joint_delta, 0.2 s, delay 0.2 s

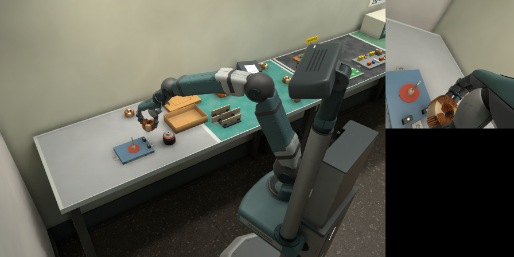R joints -15 21 92 30 0, 646 173 947, 0 -1 -100, 96 27 0, 52, tips 16 11 124, 22 78 125, 4 78 126. Torso joints 476. Base. Camera -267 864 1868, 52 -56 -64, -73 -69 0

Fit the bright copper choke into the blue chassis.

R438574395531502485t502529495i498483497m500489498
